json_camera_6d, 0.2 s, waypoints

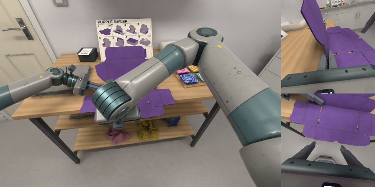R -79 123 512, -6 40 91, 99 -9 10, 110. L -177 -16 674, 89 25 39, 13 67 -73, 7. Base. Camera 462, 0 -74 -67
{"right": {"position": [-0.079, 0.123, 0.512], "rotation": [-0.127, -0.910, 0.394, 0.990, -0.094, 0.104], "gripper": 0.110}, "left": {"position": [-0.177, -0.016, 0.674], "rotation": [0.445, -0.700, -0.558, 0.134, 0.668, -0.732], "gripper": 0.007}, "base": [0.000, 0.000, 0.000]}

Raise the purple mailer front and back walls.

{"right": {"position": [-0.071, 0.134, 0.531], "rotation": [-0.128, -0.907, 0.402, 0.990, -0.093, 0.104], "gripper": 0.110}, "left": {"position": [-0.177, -0.014, 0.677], "rotation": [0.450, -0.699, -0.556, 0.136, 0.668, -0.731], "gripper": 0.008}, "base": [0.000, 0.000, 0.000]}
